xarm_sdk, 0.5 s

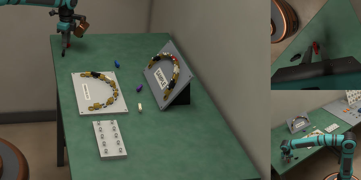R 376 496 22, 0 0 -100, 25 97 0, 26. Camera 738 -1436 1027, 0 84 -54, 99 6 9
arm.set_servo_cartesian([376.4, 495.6, 22.3, -179.9, 0.1, 165.7])
arm.set_gripper_position(201)

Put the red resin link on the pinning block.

arm.set_servo_cartesian([376.6, 495.6, 21.6, -179.9, 0.1, 165.7])
arm.set_gripper_position(0)
